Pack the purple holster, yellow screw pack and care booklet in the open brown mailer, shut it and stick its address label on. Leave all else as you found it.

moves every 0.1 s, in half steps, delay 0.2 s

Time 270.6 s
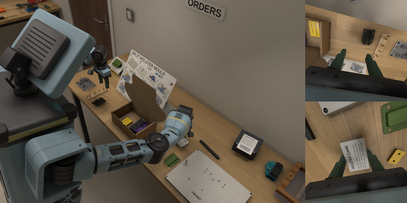C543 R543754449500600500419500441058e505682384 L432714520501600500434500575054e357673527

hold
hold
hold
R502480500
R500454500
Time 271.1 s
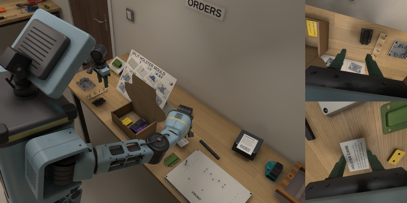C543 R543754449500600500419500441058e505682384 L431713521500600500434500575054e356673527

R498420500
R491404495500504500500
R469408482500514500500
R443426467500524500500e527474432
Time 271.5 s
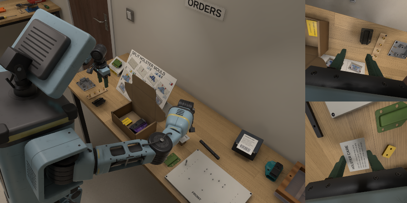C543 R543742449500600500419500442058e508678381 L432713521500600500434500575054e356673527

R423452454500534502500e524486422
R410476448500542502500
R401488455500546502500
R397490470500550502500
